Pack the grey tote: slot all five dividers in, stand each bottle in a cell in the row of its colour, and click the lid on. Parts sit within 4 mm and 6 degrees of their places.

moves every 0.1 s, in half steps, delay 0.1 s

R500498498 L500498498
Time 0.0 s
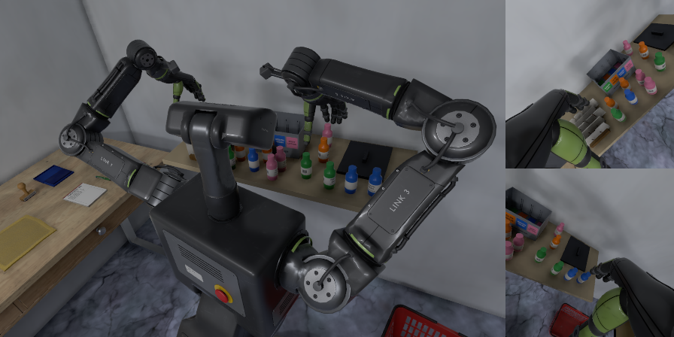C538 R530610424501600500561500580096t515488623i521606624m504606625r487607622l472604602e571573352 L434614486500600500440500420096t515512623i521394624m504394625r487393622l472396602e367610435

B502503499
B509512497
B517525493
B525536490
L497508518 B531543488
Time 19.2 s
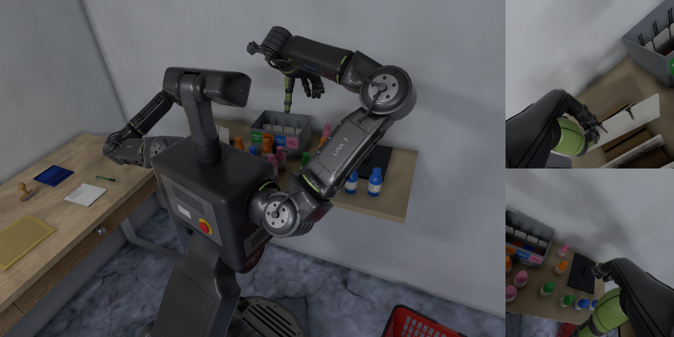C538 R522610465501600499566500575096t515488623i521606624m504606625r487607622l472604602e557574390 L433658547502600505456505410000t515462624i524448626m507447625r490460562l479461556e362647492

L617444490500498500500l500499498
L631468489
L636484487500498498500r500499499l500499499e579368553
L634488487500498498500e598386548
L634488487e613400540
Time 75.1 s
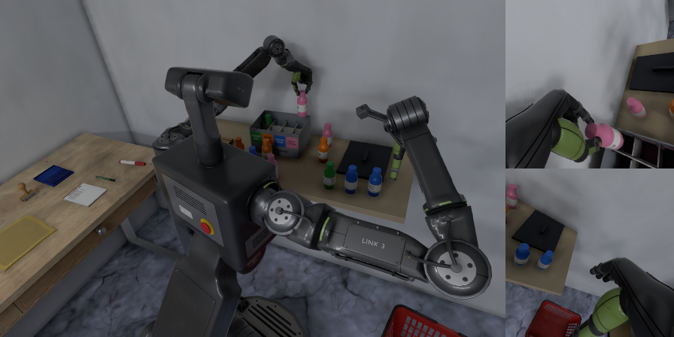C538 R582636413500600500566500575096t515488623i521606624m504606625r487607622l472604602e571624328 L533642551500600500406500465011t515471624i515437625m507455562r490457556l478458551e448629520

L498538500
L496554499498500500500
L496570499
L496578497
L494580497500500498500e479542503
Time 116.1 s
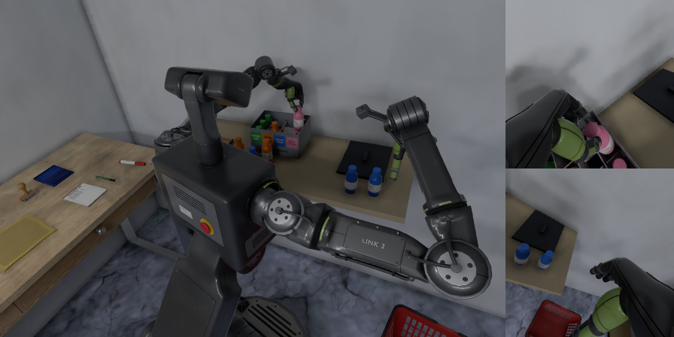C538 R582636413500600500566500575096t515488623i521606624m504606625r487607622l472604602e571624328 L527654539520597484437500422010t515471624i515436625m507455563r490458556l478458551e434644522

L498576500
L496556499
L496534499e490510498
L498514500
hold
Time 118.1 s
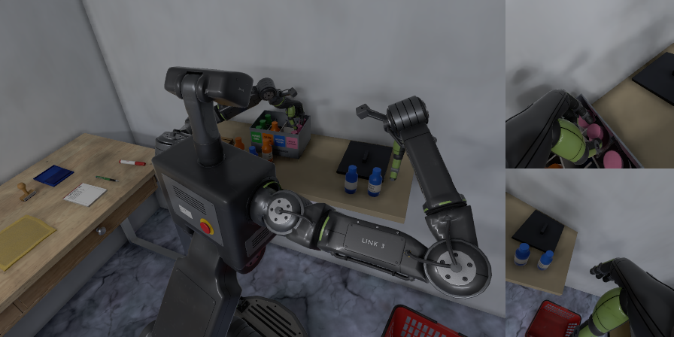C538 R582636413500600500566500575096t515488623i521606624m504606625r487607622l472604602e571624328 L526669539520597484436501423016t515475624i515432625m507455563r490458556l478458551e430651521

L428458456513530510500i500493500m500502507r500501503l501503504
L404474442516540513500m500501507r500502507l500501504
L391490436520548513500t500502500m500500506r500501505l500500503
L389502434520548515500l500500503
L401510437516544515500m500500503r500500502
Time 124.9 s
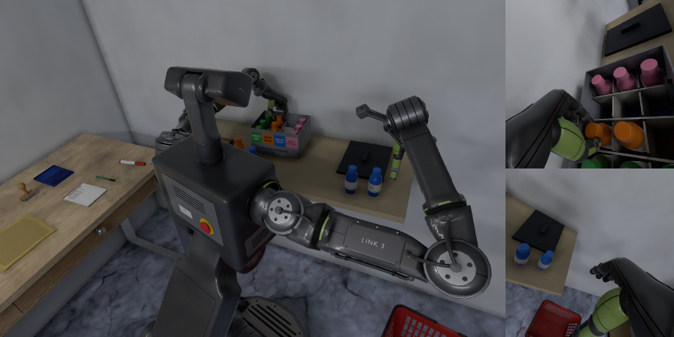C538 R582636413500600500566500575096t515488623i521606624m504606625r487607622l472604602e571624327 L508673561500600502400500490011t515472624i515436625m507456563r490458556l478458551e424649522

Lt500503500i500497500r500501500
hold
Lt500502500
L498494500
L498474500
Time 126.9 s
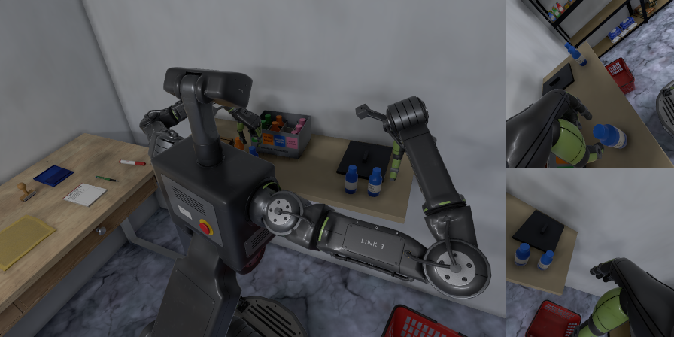C538 R582635413500600500566500575096t515488623i521606624m504606625r487607622l472604602e571624328 L479669507500600500409500541026t515481624i515425625m506456574r490459566l479461559e389646514

hold
hold
L502518500t500496500i500504500
L504534501
L502526498i500504500
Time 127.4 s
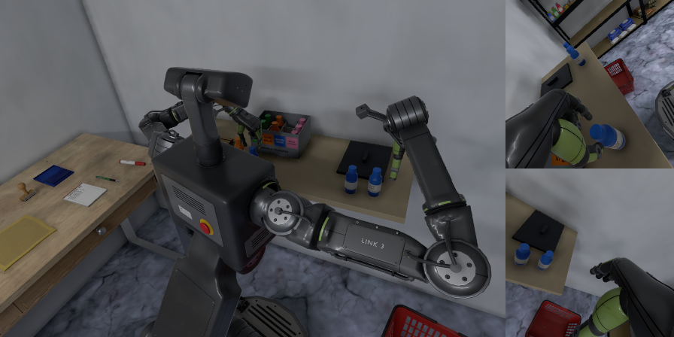C538 R582635413500600500566500575096t515488623i521606624m504606625r487607622l472604602e571624328 L480673507500600500409500541022t515479624i515427625m506456574r490459566l479461559e388648514

Lt500496500i500505500
L498500500i500505500
L498498500502500500500t500497500i500505500
Lt500497500i500505500
Lt500496500i500505500
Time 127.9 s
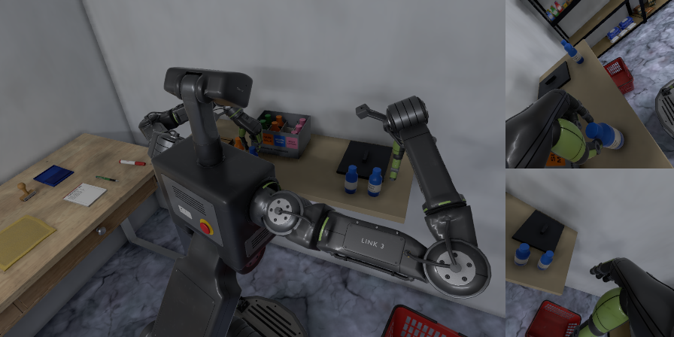C538 R582635413500600500566500575096t515488623i521606624m504606625r487607622l472604602e571624328 L480674507500600501409500541015t515475624i515433626m506456574r490459566l479461559e388648513

Li500505500
Lt500499500i500502499
Lt500493498i501508497m500500499r500500499
Lt501487496i502514495m500500497r500500497l501500498
Lt501483495i502517495
L498494500i502516495m500500497r500500497l501499497
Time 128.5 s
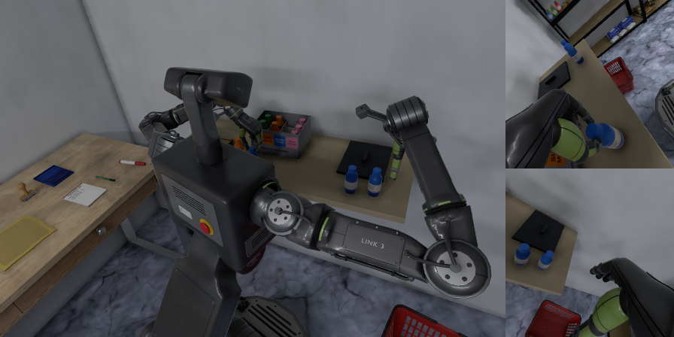C538 R582635413500600500566500575096t515488623i521606624m504606625r487607622l472604602e571624328 L480674507500600501409500541011t515473624i516437625m506456572r490459564l479461558e388648514

L498474500m500500497r500500497
L500446500m500500497l500500498
L509416508m500500497r499500497l500500498
L520394517
L539394535m500500497r500499497l500499498
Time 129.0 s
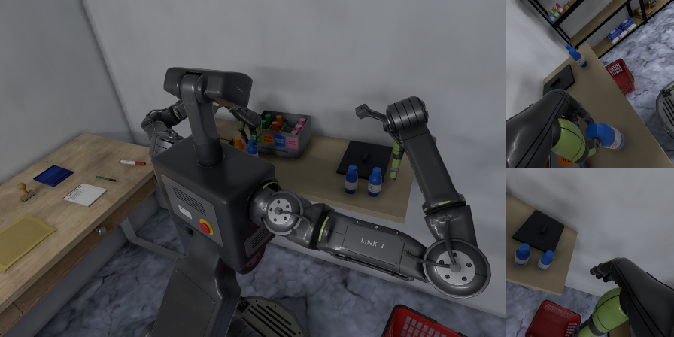C538 R582635413500600500566500575096t515488623i521606624m504606625r487607622l472604602e571624328 L480664507500600501409500541011t515472624i515438625m506456568r490460560l479461555e392646516

L560406552
L577426565m500500497r500499498l500499498
L586442572
L586458572e602460508
L580468568m500499498r500499499l500499499e589460500
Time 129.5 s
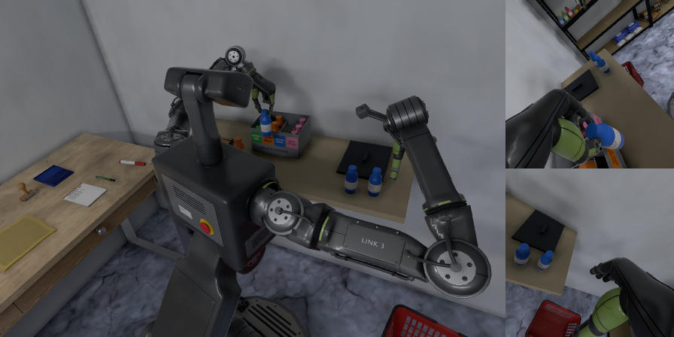C538 R582636413500600500566500575096t515488623i521606624m504606625r487607622l472604602e571624328 L497641522500600499409500541011t515472624i515438625m507456564r490459557l478459552e419639523

L555496547e559480497
L526524525e523506498
L506524511e500508500
Le500504500
hold
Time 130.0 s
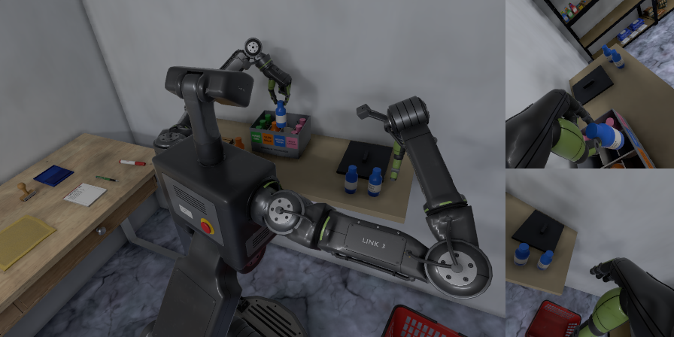C538 R582636413500600500566500575096t515488623i521606624m504606625r487607622l472604602e571624327 L510642533500600500409500541011t515472624i515438625m507455562r490458556l478458551e432635523

hold
L498506498498500500500
L497516495
L497536495498500500500
L496554499
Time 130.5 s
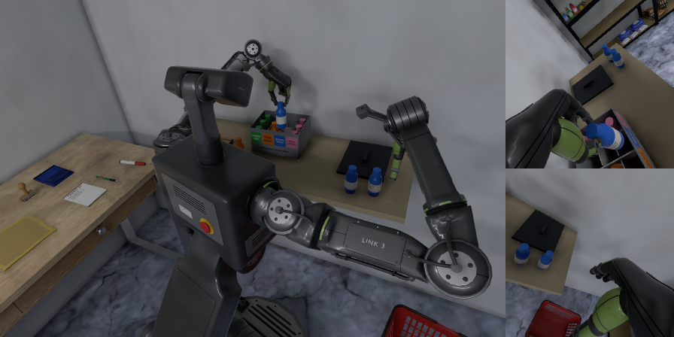C538 R582636413500600500566500575096t515488623i521606624m504606625r487607622l472604602e571624327 L510643532500600499409500541011t515472624i515438625m507455562r490458556l478458551e432636523

L496570499
L496576499
L498578500
L498572500
L498556500
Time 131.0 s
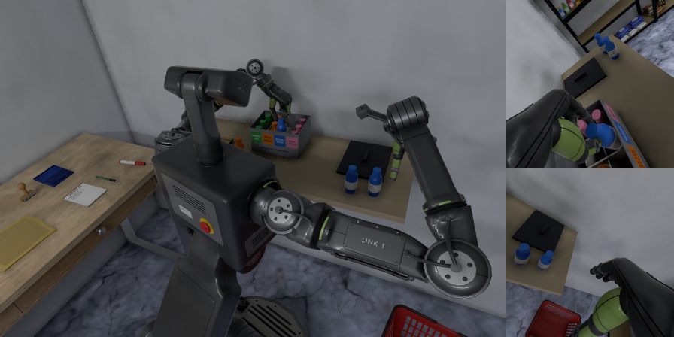C538 R582636413500600500566500575096t515488623i521606624m504606625r487607622l472604602e571624327 L510662532500600499409500541011t515472624i515438625m507455562r490458556l478458551e427647522

L498536498
L498514498
hold
hold
L498504500e498496502
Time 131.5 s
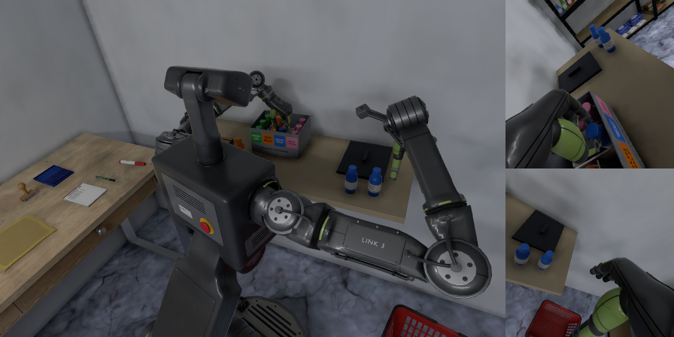C538 R582636413500600500566500575096t515488623i521606624m504606625r487607622l472604602e571624327 L510671532500600499409500541011t515472624i515438625m507455562r490458556l478458551e425651521

L498512500t502488497i502511497
L496510499t501496499i501504499
L496502499t500501500i500499500
Lt500503500i500497500
hold
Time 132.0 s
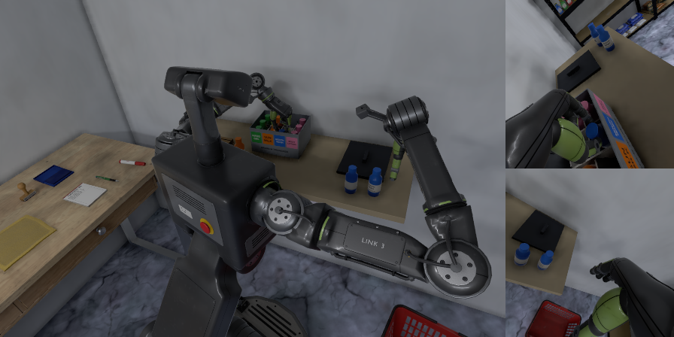C538 R582635413500600500566500575096t515488623i521606624m504606625r487607622l472604602e571624327 L510673532500600499409500541014t515474624i515436625m507455562r490458556l478458551e424651521

Lt500502500
L498494500t500499500
L498476500
L492458499500502500500t500504500i500493500m500501502r500501501l500501501
L466452495500506500500t500507500i500491500m500501506r500501504l500500503
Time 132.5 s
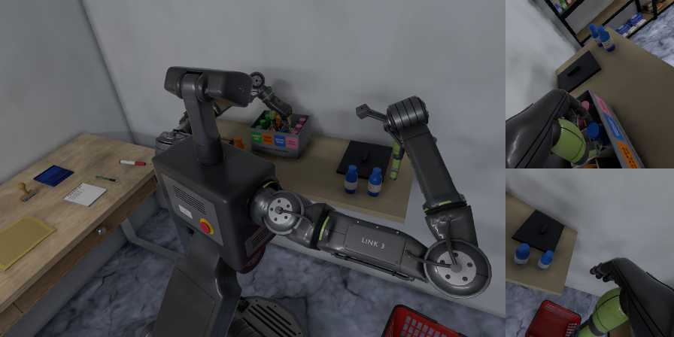C538 R582636413500600500566500575096t515488623i521606624m504606625r487607622l472604602e571624327 L510672532500600499409500541015t515475624i515434625m507455562r490458556l478458551e424651522

L435458492502510500500m500500507l501502505
L405474487502514500500m500500506r500501507l500501503
L387490484500518500500m500500506
L381498483500520500500m500501505r500501505l501501503
L383500483500520500500
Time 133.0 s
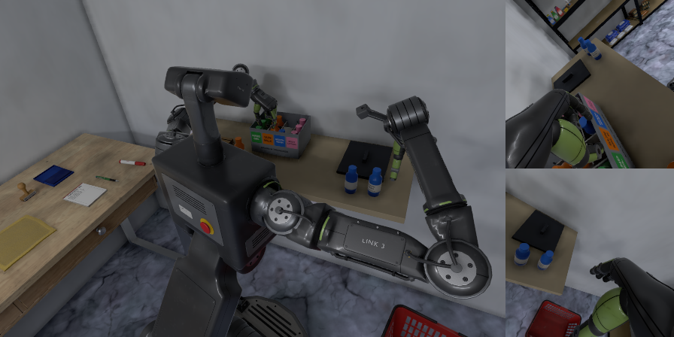C538 R582636413500600500566500575096t515488623i521606624m504606625r487607622l472604602e571624327 L492663530500600500413500550026t515481624i515425625m507456571r490460564l478460555e410648521

L389506484500518500500
L403514486498516500500l500500502
L437526490498510502500
L472532496500506502500e466492484
L492522499e485494494
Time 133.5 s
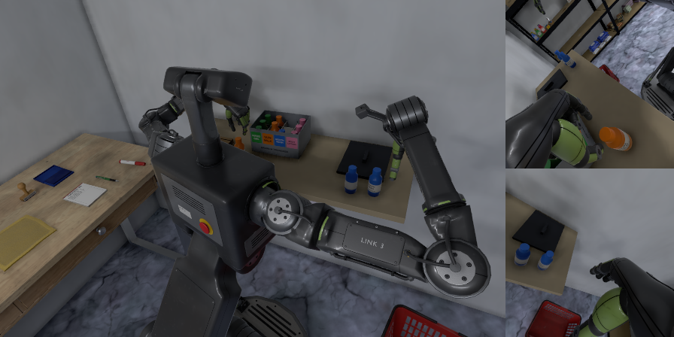C538 R582635413500600500566500575096t515488623i521606624m504606625r487607622l472604602e571624328 L465667526500600500422500563026t515482624i515425625m507457574r490460566l479461559e386645513

L498506500500500500500e494500497
hold
hold
L500518498t500496500i499504500
L500534498i500504500
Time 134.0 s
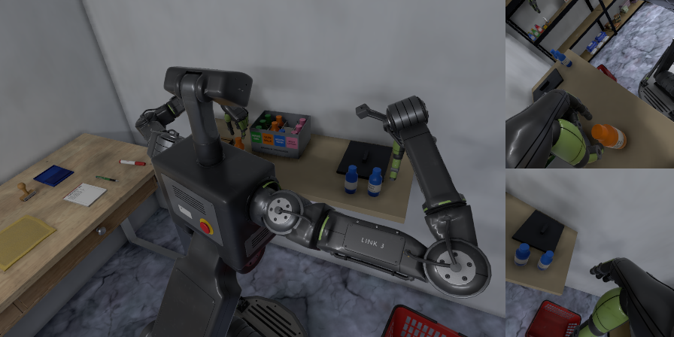C538 R582635413500600500566500575096t515488623i521606624m504606625r487607622l472604602e571624328 L465670526500600501422500563026t515482624i515425625m507457574r490460566l479461560e385646513

L500526498i500504500
Lt500496500i500505500
Li500505500
L498498498t500497500i500505500
Lt500497500i500505500
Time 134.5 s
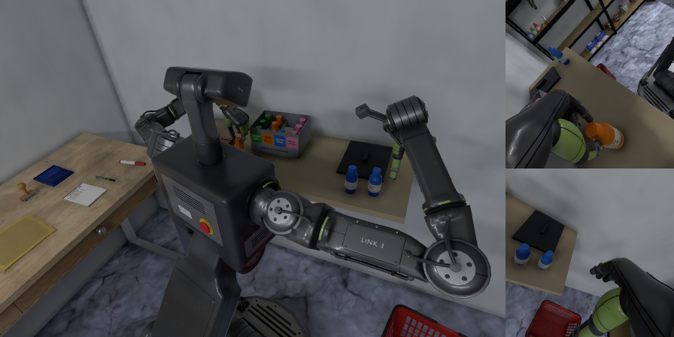C538 R582635413500600500566500575096t515488623i521606624m504606625r487607622l472604602e571624328 L465674526500600500422500563017t515476624i515432625m507457574r490460566l479461560e385646512

Lt500497500i500505500
Lt500497500i500505500
Lt500499501i500501500
Lt500495499i501507498m500500499r500500499l500500499
Lt501488497i502513496m500500497r500500497l500500497
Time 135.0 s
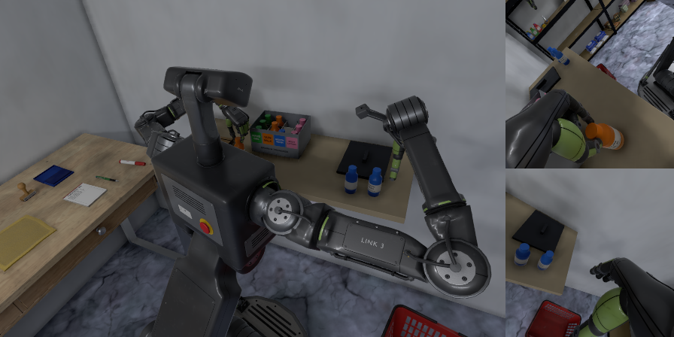C538 R582635413500600500566500575096t515488623i521606624m504606625r487607622l472604602e571624328 L465674526500600500422500563013t515474625i515436626m507457574r490460566l479461560e385646512

Lt502483495i503517494l501500497
L498494500t501483495m500500497r500500497
L498474500t501482495i503517494m500500497r500500497l501499498
L500448498m500500497l500500498
L502418498m500500497r500500497l500500498
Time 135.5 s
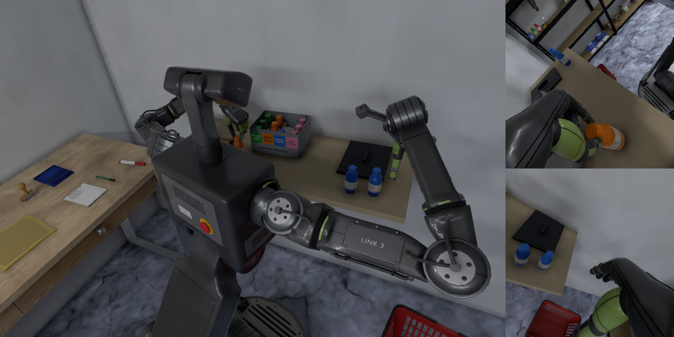C538 R582635413500600500566500575096t515488623i521606624m504606625r487607622l472604602e571624328 L465671526500600500422500563011t515473624i516438625m507456570r491460562l479460556e385646512

L506396501500498500500t502483495m500500497r500500497l500500498
L525390508500494500500
L550398516500488500500m500500497r500499498l500499498
L579422527500482500500e594472533
L598450536500478502500e599472526
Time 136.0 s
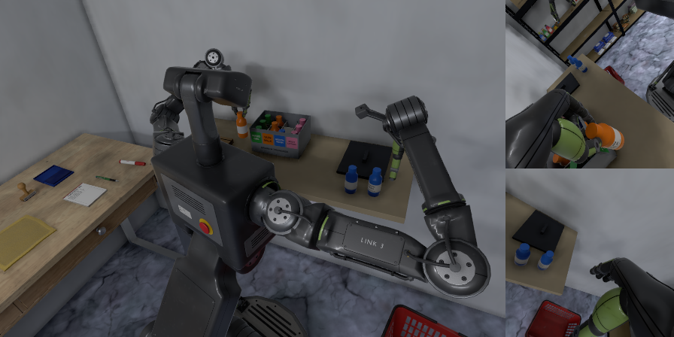C538 R582635413500600500566500575096t515488623i521606624m504606625r487607622l472604602e571624328 L475644530500600500417500556011t515473624i516438625m507456565r491460558l479460552e404640521

L605468537500476500500m500499498r499499498l500499499e596472519
L600482534502478500500
L569500525502484498500
L540510515502490498500t503483495r500498499l500499499
L515512506
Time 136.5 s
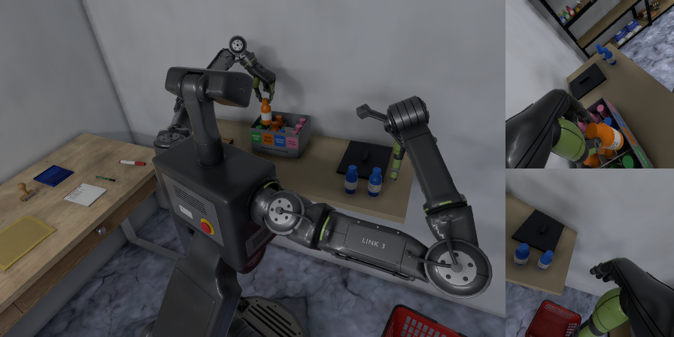C538 R582636413500600500566500575096t515488623i521606624m504606625r487607622l472604602e571624328 L496640537500600500409500542011t515473624i516438625m507455563r490459556l478459551e422635524

hold
hold
hold
L498508498500500498500
L498520498503500496500
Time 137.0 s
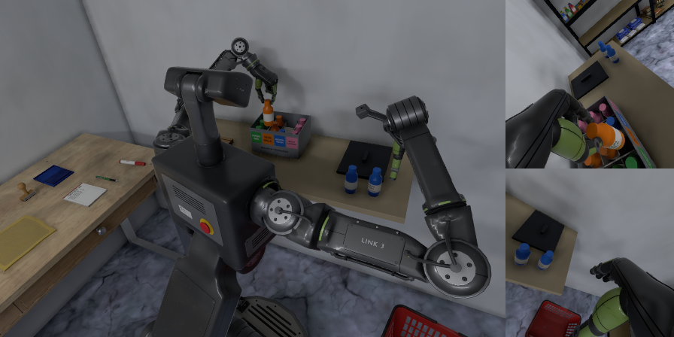C538 R582635413500600500566500575096t515488623i521606624m504606625r487607622l472604602e571624328 L498642538500600500409500541011t516473624i516438625m507455563r490457556l478458551e423636524

L496536497
L496552497
L498570500
L498578500
L498578498
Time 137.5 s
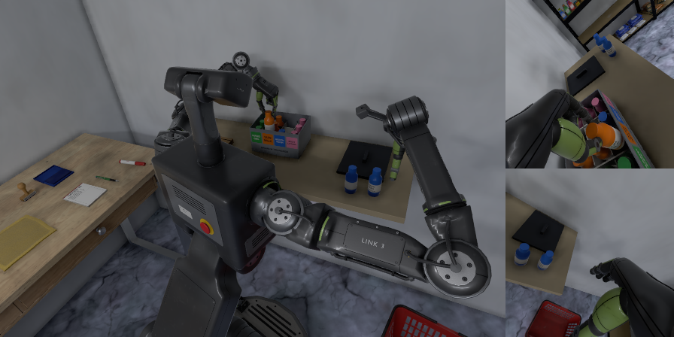C538 R582635413500600500566500575096t515488623i521606624m504606625r487607622l472604602e571624328 L498656538501600501409500541011t516473624i516438625m507455563r490457556l478458551e419643523

L498574498
L498554500
L498534500
L498516498
hold
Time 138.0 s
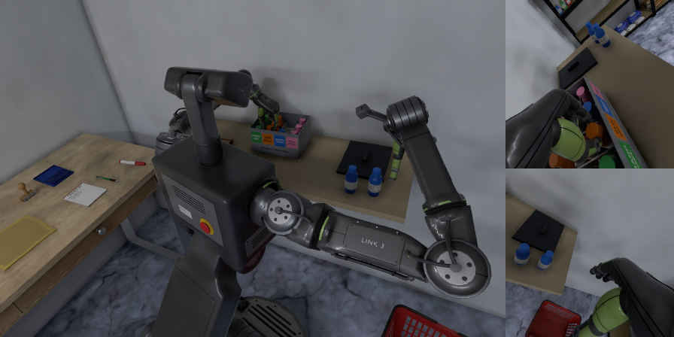C538 R582635413500600500566500575096t515488623i521606624m504606625r487607622l472604602e571624328 L498672538501600501409500541011t516473624i516438625m507455563r490457556l478458551e414651521

hold
L498496500
hold
L498504500
L498510500t502487496i501513496
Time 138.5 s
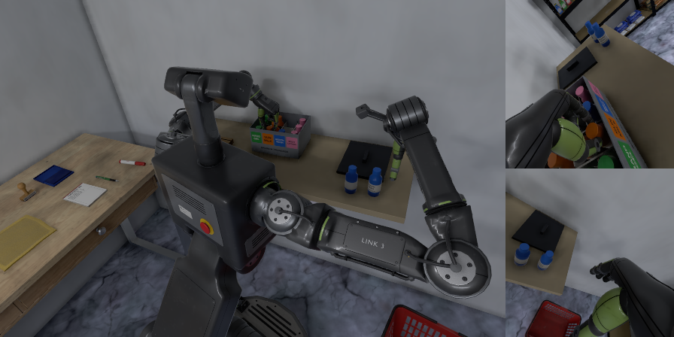C538 R582635413500600500566500575096t515488623i521606624m504606625r487607622l472604602e571624328 L498672538501600502409500541011t516473624i516438625m507455563r490457556l478458551e414651521

L496508499t500495499i500504499
Lt500501500i500499500
L498498498t500503500i501497500
Lt500504500i501497500
hold
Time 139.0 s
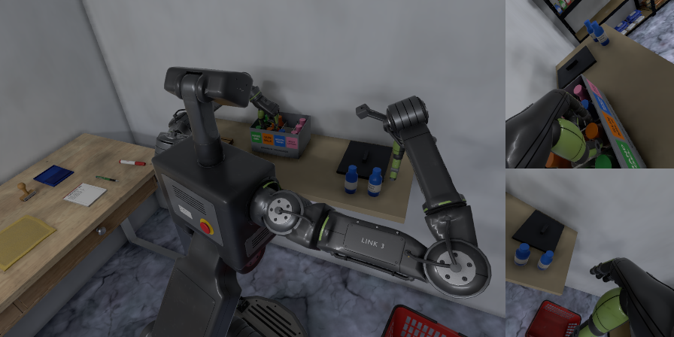C538 R582635413500600500566500575096t515488623i521606624m504606625r487607622l472604602e571624328 L498674538501600502409500541016t516476624i516435625m507455563r490457556l478458551e414652521

Lt500501500i500497500m500500501r500500501l500500501
Lt500499500i499498500m500501505r500502504l500502504
L498494500i499498500m500502507r500501503l500501503
L498472500t499499500i499499500m499501507r500502506l500501504
L503450494t499505500i499493500m499500506r500501505
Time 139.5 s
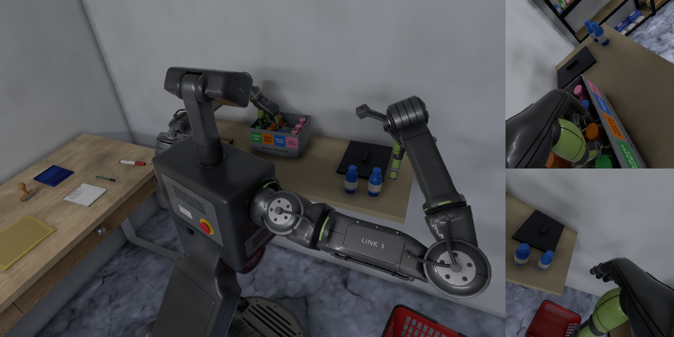C538 R582636413500600500566500575096t515488623i521606624m504606625r487607622l472604602e571624328 L498671538501600502409500541017t516476624i516432626m507457570r490459560l478459554e414651521

L528450464505504497500t499506500r500500504l501502504e521478507
L555466432509508495500r500500502
L573484410511508494500m500500502r500500502l501501503
L582496404513508492500i500499500m500500501
L585500400514510490500r500500502
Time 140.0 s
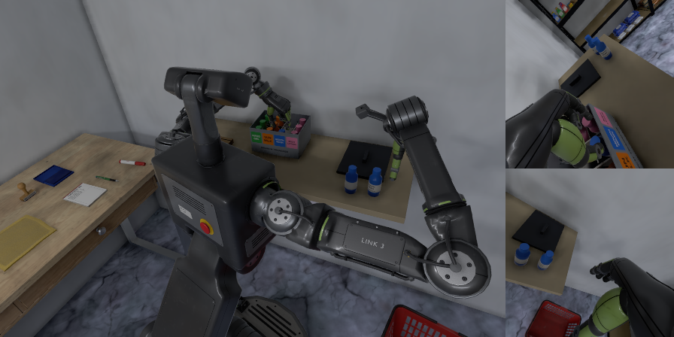C538 R582636413500600500566500575096t515488623i521606624m504606625r487607622l472604602e571624328 L513664521506599510412500547026t515482624i515425626m506457574r490460565l479461559e425650522

L583500400514510490500
L583502400514510490500
L583502402514508490500
L583502402512508490500
L583502400512510490500
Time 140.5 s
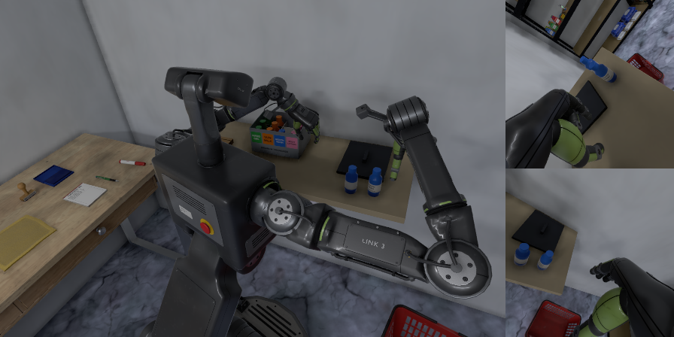C538 R582636413500600500566500575096t515488623i521606624m504606625r487607622l472604602e571624328 L537665495515597521416501554026t515482624i515425626m506457574r490460566l479461559e447651518

L585502400514510490500
L582502404514510490500e590484460
L580502405514510490500e587484453
L572504414511508492500
L553512436509506493500
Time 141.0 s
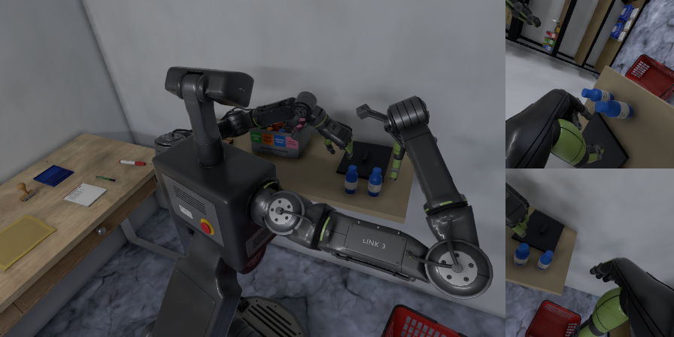C538 R582636412500600500566500575096t515488623i521606624m504606625r487607622l472604602e571624328 L561666470524592531421499562026t515482624i515425626m506457574r490460566l479461559e471648506

L530518464505504495500
L510514487
hold
hold
L496498499
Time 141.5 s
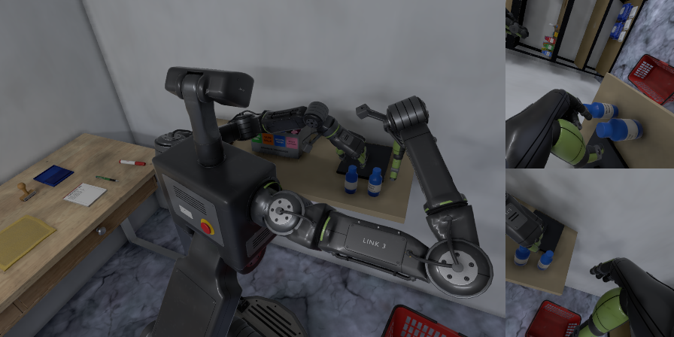C538 R582636413500600500566500575096t515488623i521606624m504606625r487607622l472604602e572623328 L565669465526591533422500563026t515482624i515425626m506457574r490460566l479461559e475649503

L496500499
L498508500
L498518500t500496500i500504500
L496522499t501495499i501505499r500500499
L496518499t500496500i500505500r499500500
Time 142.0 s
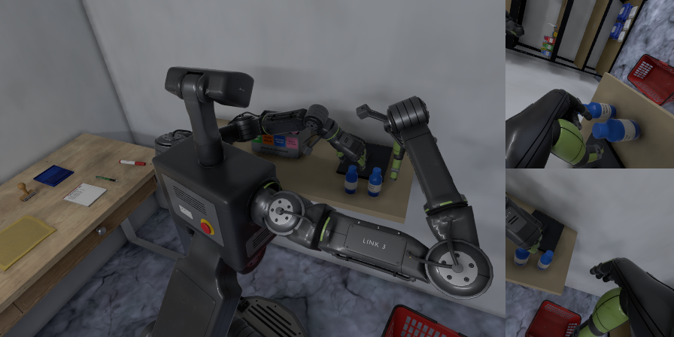C538 R582636412500600500566500575096t515488623i521606624m504606625r487607622l472604602e571624328 L565672465526591533422500563024t515480624i515426626m506457574r490460566l479461559e474650503

L498510500t500496500i500505500
hold
Lt500497500i500505500
Lt500497500i500505500r501500500
Lt500497500i500505500
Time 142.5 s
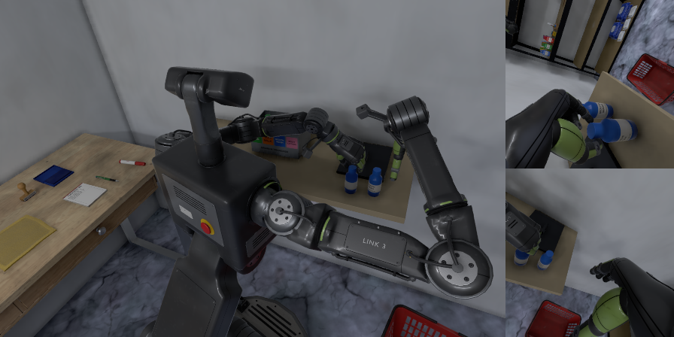C538 R582636413500600500566500575096t515488623i521606624m504606625r487607622l472604602e571623328 L565674465526591533422500563014t515475624i516434626m506457574r490460566l479461559e474652503

Lt500497500i500505500
Lt500499500i500501499
Lt500495499i500507498r500500499
Lt501488497i502513496m500500497r500500497l500500498
L496494501t501483495i502517494
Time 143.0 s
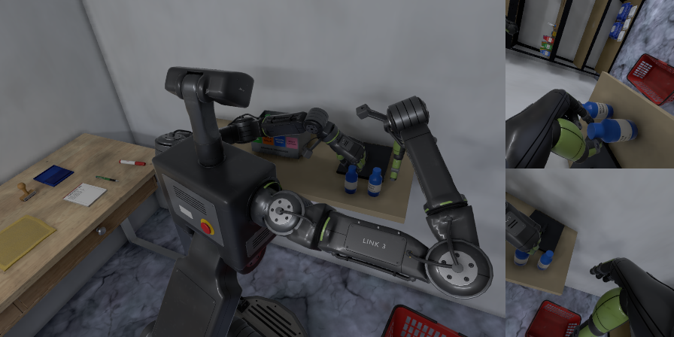C538 R582636413500600500566500575096t515488623i521606624m504606625r487607622l472604602e571623328 L565674465526591533422500563012t515473624i515437625m506457574r490460566l479461559e474652503

L496474501m500500497r500500497l501500497
L492450509t501483495m500500497r500500497
L478436539500496500500m500500497l501499498
L462436575500492500500m500500497r499500497l500500498
L450444597500492500500
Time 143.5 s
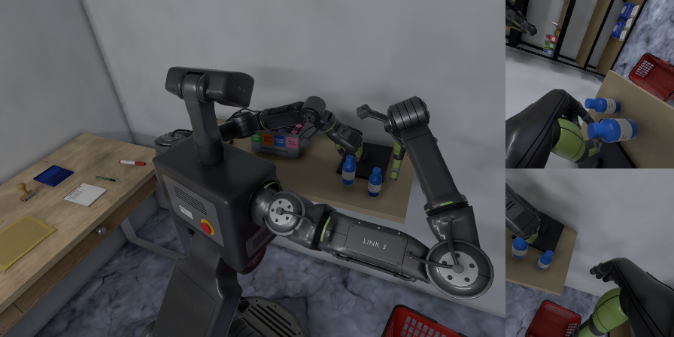C538 R582636412500600500566500575096t515488623i521606624m504606625r487607622l472604602e571623328 L563664470526591533421500561010t515472624i515438625m506456569r491460561l479460556e473648505

L444452607500492500500i503516495m500500497r500500497l500500498
L444456609500492500500
L446456607502492500500m500500497r500499498l500499498
L446456607502490500500
L446456609500490500500m500499498r500499498l500499498
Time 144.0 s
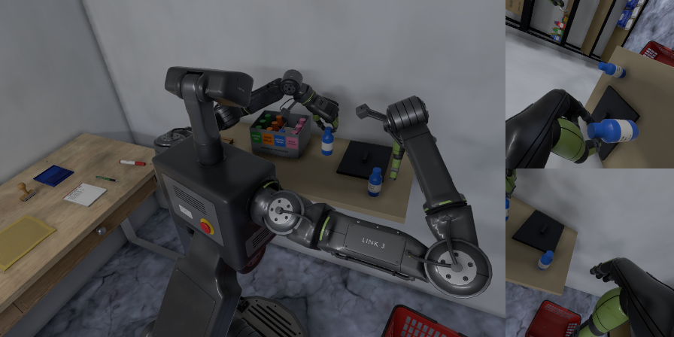C538 R582636413500600500566500575096t515488623i521606624m504606625r487607622l472604602e571624328 L548652499523590536417500555010t515472624i516437625m506456565r490459558l479460553e457643516

L446458607500490500500
L446456609500490500500
L446456607500492500500m500499499r499498499l500499499e457468515
L446458607500492502500
L446456607502490500500
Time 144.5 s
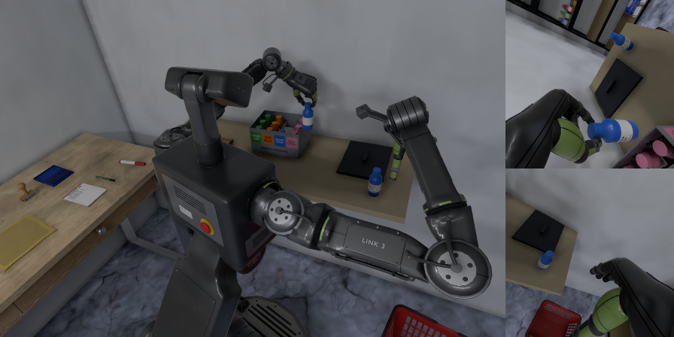C538 R582636413500600500566500575096t515488623i521606624m504606625r487607622l472604602e571624328 L534641529520591537412500548011t515472624i516437625m506455563r490458556l478459551e443637521

L446460607502490500500
L447480603500492500500
L453504590500492500500
L468528558
L486538522
